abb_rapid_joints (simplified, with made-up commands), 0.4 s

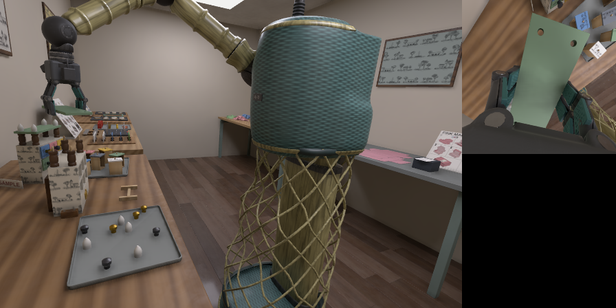R joints 129 16 29 88 -42 -54 98, 839 -136 307, 2 -1 -100, -89 -45 -1, 73. Torso joints 804. Base. Camera 719 800 394, -45 -86 -25, -89 45 6
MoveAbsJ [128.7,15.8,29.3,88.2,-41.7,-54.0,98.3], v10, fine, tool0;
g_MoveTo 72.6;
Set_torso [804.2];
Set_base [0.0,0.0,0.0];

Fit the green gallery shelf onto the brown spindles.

MoveAbsJ [124.3,12.0,25.7,80.3,-36.0,-53.8,113.3], v150, fine, tool0;
g_MoveTo 63.0;
